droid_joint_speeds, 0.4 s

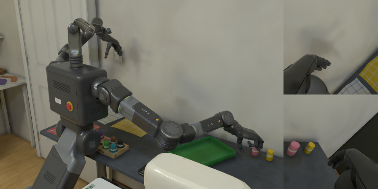R joints 10 67 -1 74 32 -51 46, 455 -716 118, 16 -18 -97, 65 -72 24, 60, tips 15 9 124, 24 84 125, 6 84 125, -10 41 66, -22 39 60. L joints 99 47 -51 113 80 -109 53, 419 201 445, 0 0 -100, -99 10 0, 96, tips 15 12 123, 21 -106 124, 4 -106 125, -13 -107 122, -28 -104 102. Torso joints 326. Base. Camera -760 -1121 831, 69 63 -35, 67 -74 0

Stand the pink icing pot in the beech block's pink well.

[0.30, -0.14, -0.11, -0.41, -0.18, 0.06, 0.00, 0.37, 0.000, 0.000, 0.000, 0.000, 0.000, 0.000, 0.000, 0.000, 0.000, 0.000, 0.000, 0.000, 0.000, 0.000, 0.000, 0.00, 0.00, 0.00, 0.00, 0.00, 0.00, 0.00, 0.00, 0.000, 0.000, 0.000, 0.000, 0.000, 0.000, 0.000, 0.000, 0.000, 0.000, 0.000, 0.000, 0.000, 0.000, 0.000, 0.000, 0.000, 0.000, 0.000]
